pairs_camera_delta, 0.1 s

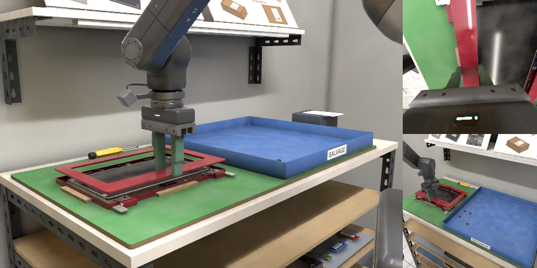R -65 65 765, 0 98 19, -70 -13 70, 40. Base. Camera 1064, 0 -98 -20

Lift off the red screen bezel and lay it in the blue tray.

position x=+2 y=-6 z=+4 rotation rx=+0.1 ry=-0.1 rz=+0.0 grip=-10 | base forward=+0 left=+0 turn_left=+0.0
